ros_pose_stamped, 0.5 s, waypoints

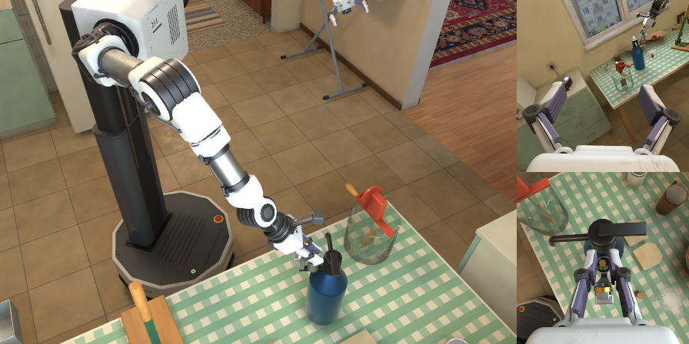R 707 -450 280, 62 20 -76, 30 -95 0, 16. L 630 363 496, 40 -91 -7, -85 -34 -40, 96. Camera 758 -1080 1192, -21 67 -71, 95 30 0
right_pose: {position: {x: 0.7073, y: -0.4499, z: 0.2804}, orientation: {x: -0.926, y: -0.144, z: -0.345, w: 0.054}}
right_gripper: {position: 0.0162}
left_pose: {position: {x: 0.6296, y: 0.3631, z: 0.4959}, orientation: {x: 0.517, y: -0.517, z: 0.635, w: 0.248}}
left_gripper: {position: 0.0960}

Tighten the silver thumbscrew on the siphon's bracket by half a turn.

right_pose: {position: {x: 0.6993, y: -0.4534, z: 0.2859}, orientation: {x: -0.926, y: -0.144, z: -0.344, w: 0.054}}
right_gripper: {position: 0.0324}
left_pose: {position: {x: 0.6302, y: 0.3625, z: 0.4957}, orientation: {x: 0.517, y: -0.517, z: 0.635, w: 0.247}}
